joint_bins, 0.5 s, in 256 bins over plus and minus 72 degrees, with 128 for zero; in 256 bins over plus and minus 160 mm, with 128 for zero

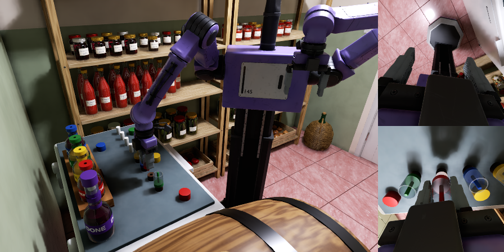R joints 132 -4 -33 113 60 -42 -9, 417 -423 949, 0 0 -100, -69 -72 0, 35. L joints 155 39 65 122 -7 -103 101, 321 103 1239, 0 0 -100, 0 -100 0, 94. Torso joints 824. Base. Camera 1154 -123 1522, -87 -16 -47, -18 98 0

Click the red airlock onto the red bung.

125 138 114 90 122 92 155 54 128 128 128 128 128 128 128 255 127 128 128 128
